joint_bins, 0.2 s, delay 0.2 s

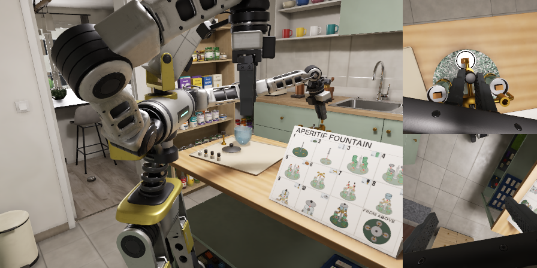R joints 159 54 -120 98 -49 113 -138, 330 -289 463, 0 0 -100, 0 100 0, 110. L joints 89 44 -66 41 -117 87 25, 611 504 250, 28 18 -94, 53 -85 0, 17. Torso joints 480. Base. Camera 362 -798 555, -23 93 -29, 97 23 -5

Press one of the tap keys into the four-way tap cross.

128 128 128 128 128 128 128 255 123 130 128 133 128 124 131 20 128 128 128 128
